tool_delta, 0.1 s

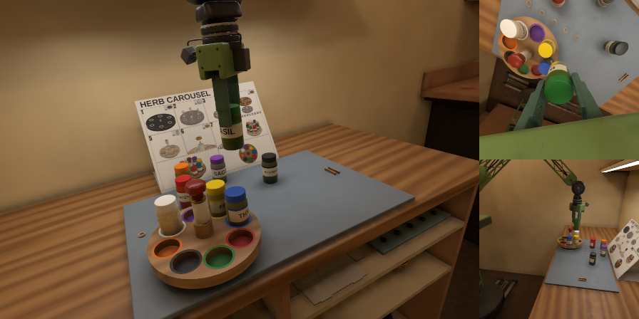R -30 124 482, 0 100 0, 32 0 95, 43. Base. Camera 372, -4 39 92, 99 11 0

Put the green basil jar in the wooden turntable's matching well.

R496448494501500500495 B500500500
